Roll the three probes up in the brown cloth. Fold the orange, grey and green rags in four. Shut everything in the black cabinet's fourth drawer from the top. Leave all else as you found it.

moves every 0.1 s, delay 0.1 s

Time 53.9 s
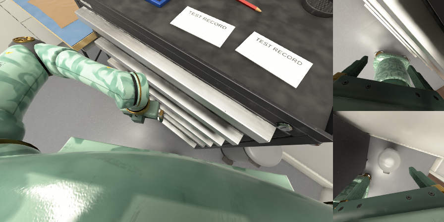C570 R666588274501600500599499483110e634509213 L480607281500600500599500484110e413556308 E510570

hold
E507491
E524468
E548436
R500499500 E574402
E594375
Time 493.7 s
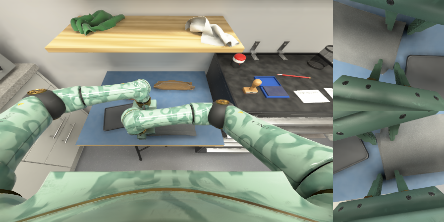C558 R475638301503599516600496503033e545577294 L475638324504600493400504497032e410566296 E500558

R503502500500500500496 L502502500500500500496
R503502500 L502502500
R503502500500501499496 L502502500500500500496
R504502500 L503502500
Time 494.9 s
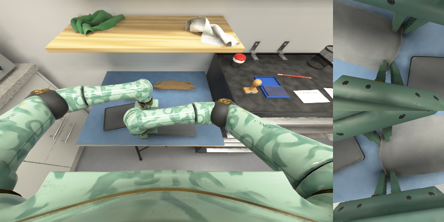C558 R478638301504599516600495503012e547576295 L478637324505600493400505497013e412566297 E500558

R503502500 L503502499
R503502500
hold
hold
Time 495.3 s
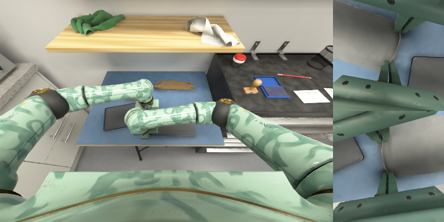C558 R479638301504599516600496503003e548576295 L478637324505600494400505497005e413566297 E500558

hold
hold
hold
R502503500 L502501500
hold
R502502500 L501502500
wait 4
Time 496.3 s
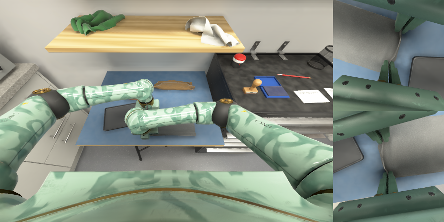C558 R479638301504599516600496503003e548576295 L479637324505600493400505497004e413566297 E500558

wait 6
R502500500 L501500500
R502498500 L501498500
R501494500 L500494500500500500495
R500491499 L500491499
R500490499 L500490499
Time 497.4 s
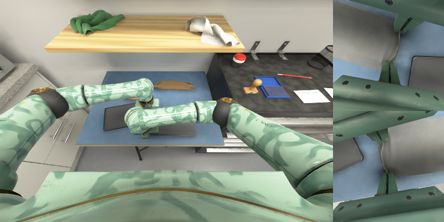C558 R479636301504599516600495503003e548576295 L478636324505600493400505497002e413565297 E500558

R500490500 L500490499
R500492500 L500492500
R500494500 L500494500
hold
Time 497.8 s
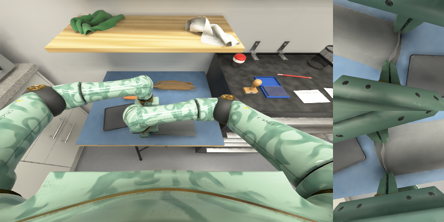C558 R479632301504599516600495503003e548574297 L479632324505600493400505497002e412563298 E500558

L500499500
hold
hold
L500501499501500501500
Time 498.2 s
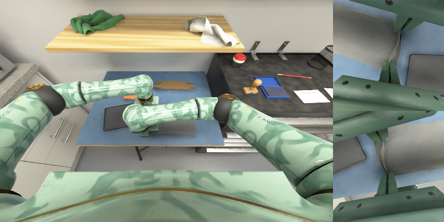C558 R479632301504599516600495503003e548573297 L479632324505600493400505497002e412563298 E500558

L501503498502500502500
L502505498503500503500
L502506498504500503500
L501507498
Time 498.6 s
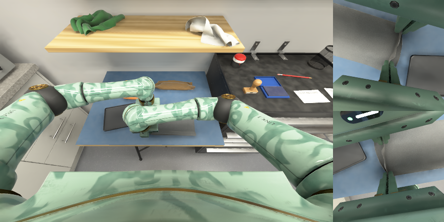C558 R479632301504599516600495503003e548573297 L479633324502600496400502497002e413563298 E500558

L500507499501501501500
L500507500
L500506499
L499505499
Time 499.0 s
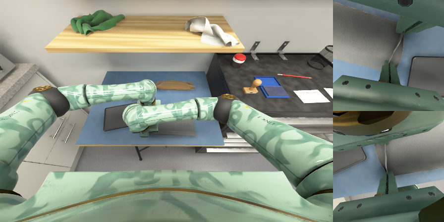C558 R479632301504599516600495503003e548573297 L480636324501600498400501498002e414565298 E500558

hold
hold
hold
hold
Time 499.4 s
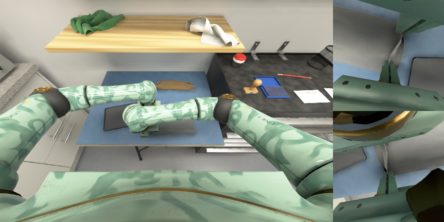C558 R479632301504599516600495503003e548573297 L479637323500600498400500498002e414565298 E500558

L500500500
L500501500
hold
L500501500
L500502500
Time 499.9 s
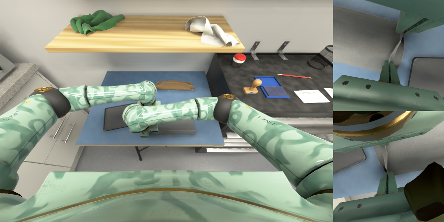C558 R479632301504599516600495503003e548573297 L479637323500600498400500498002e414565298 E500558

hold
hold
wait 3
L499501500500499501511
L496501499500499503500
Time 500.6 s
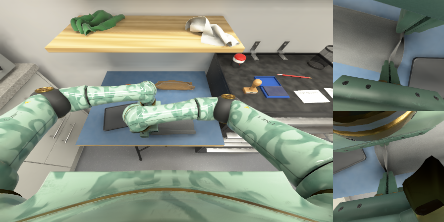C558 R479632301504599516600495503003e548573297 L479637323500600498400500497002e414566298 E500558

L494501499500500504508
L495501499500500503500
L496501499500500502506
L495502499
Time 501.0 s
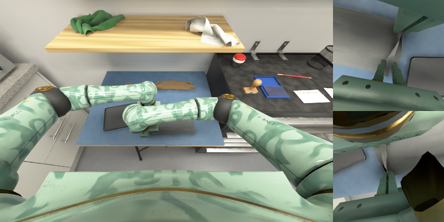C558 R479632301504599516600495503003e548573297 L477637323496600498400496497025e415565298 E500558

L496502500500500500505
L495503499
L496503499500500499505
L495503499
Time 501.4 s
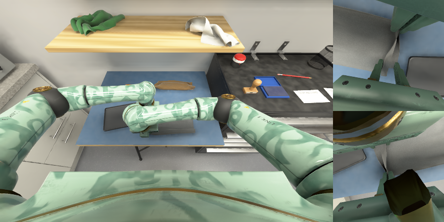C558 R479632301504599516600495503003e548573297 L476637323497600499400497497035e413565298 E500558

L496503499499500498500
L496503499499500498500
L497503499500500498500
L498503500
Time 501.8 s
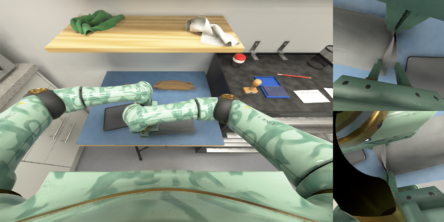C558 R479632301504599516600495503003e548573297 L475638323501600498400501497037e411565297 E500558

hold
hold
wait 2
L499503500500500501496
hold
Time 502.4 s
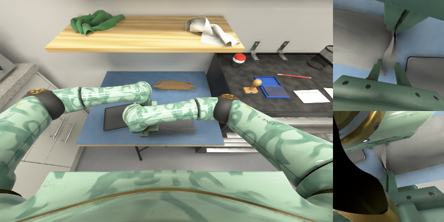C558 R479632301504599516600495503003e548573297 L475638323502600499400501497036e410566296 E500558

L500503499499500501495
L501503499
L502503499500500501495
L502503500
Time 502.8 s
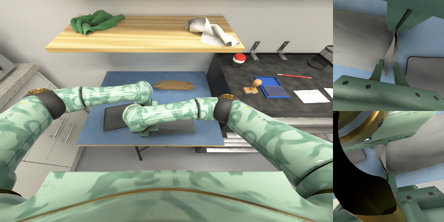C558 R479632301504599516600495503003e548573297 L476638323501600498400501497025e411565296 E500558

L502503500499500501496
L503503500
L502503500500500500497
L502503499
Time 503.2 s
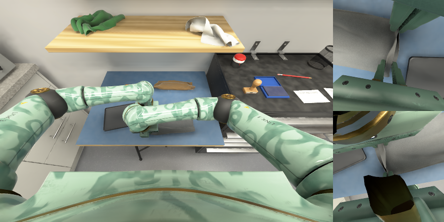C558 R479632301504599516600495503003e549573297 L477638323500600498400500497017e412565297 E500558

L502502499
hold
hold
hold
L500502500500500501505
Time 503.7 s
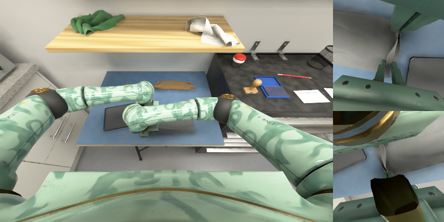C558 R479632301504599516600495503003e549573297 L477638323501600498400500497017e412566297 E500558

L499502500499500503500
L498502499499500504508
L497502499
L497502499500500502507
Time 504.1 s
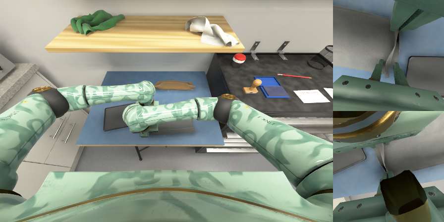C558 R479632301504599516600495503003e548573297 L476637323497600498400497497029e413565298 E500558

L496502499500500501500
L496502499500500500506
L495502499499500499500
L496503499499500498504
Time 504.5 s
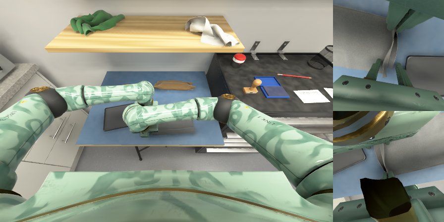C558 R479632301504599516600495503003e548573297 L475637323497600498400497497042e412565297 E500558

L496503499500500497500
L497503499500500496500
L498502499
hold
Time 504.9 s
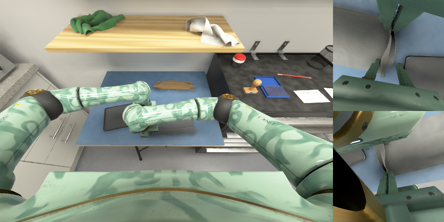C558 R479632301504599516600495503003e548573297 L474638323503600498400503497047e409565296 E500558

L499502499500500500500
hold
hold
hold
